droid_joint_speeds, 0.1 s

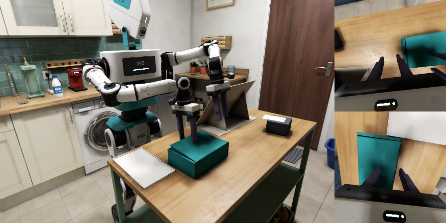R joints 74 6 -76 74 -115 93 150, 520 14 95, 12 1 -99, -99 -9 -12, 66. L joints 108 36 -114 90 -86 73 57, 556 213 164, 19 6 -98, 9 -100 -4, 46. Torso joints 401. Base. Camera 1119 -525 504, -77 55 -32, 59 80 -4

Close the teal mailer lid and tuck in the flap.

[-0.03, -0.08, 0.00, -0.23, 0.07, -0.01, -0.14, 0.48, 0.00, 0.01, 0.00, 0.01, 0.00, 0.00, 0.00, 0.64, 0.000, 0.000, 0.000, 0.00]
